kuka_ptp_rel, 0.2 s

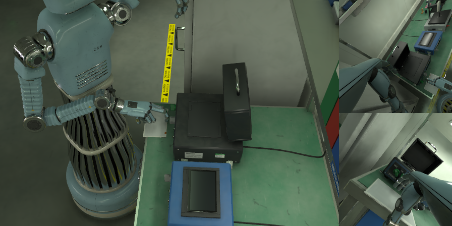R joints 1 18 -57 123 -11 -46 20, 311 133 816, 17 17 -97, 67 70 24, 108, tips 16 26 127, 26 152 127, 7 152 128, -9 63 72, -21 60 63. L joints 26 126 35 111 130 -108 63, 269 258 1332, -40 -15 -91, -85 -31 42, 108, tips 16 -23 126, 25 -155 127, 6 -155 127, -11 -156 122, -28 -156 103. Torso joints 412. Camera 1215 -524 2115, -51 43 -75, 66 75 -2

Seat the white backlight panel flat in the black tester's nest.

R: PTP_REL {A1 -0.38, A2 -1.15, A3 0.17, A4 -2.36, A5 -1.24, A6 1.97, A7 0.42}
R: GRIP(107.9)
